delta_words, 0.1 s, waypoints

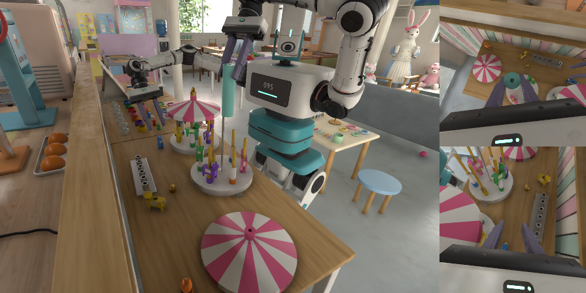R -262 392 891, 38 82 -42, -83 11 -54, 49. L 30 136 703, -31 86 -39, -78 0 63, 39. Base. Camera 549, 1 48 88, 100 -2 0

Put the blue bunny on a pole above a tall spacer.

R left 19 down 36 away 73 tipnear 1 cw 7 tipright 1 L left 11 down 1 away 36 cw 1 close 10 B500500500
